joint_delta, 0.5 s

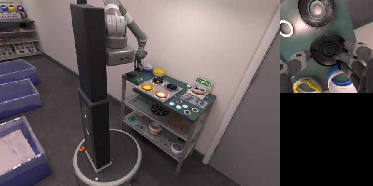R joints -68 69 -45 99 56 52 -102, 512 302 79, 0 0 -100, 27 96 0, 65, tips 0 -47 176, 30 46 178, 0 42 178, -30 45 178. Torso joints 929. Base. Camera -406 -824 674, 55 65 -53, 79 -60 9

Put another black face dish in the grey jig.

R514445476700631469541486t500506499i500495499m500500500r500495499 B500500500
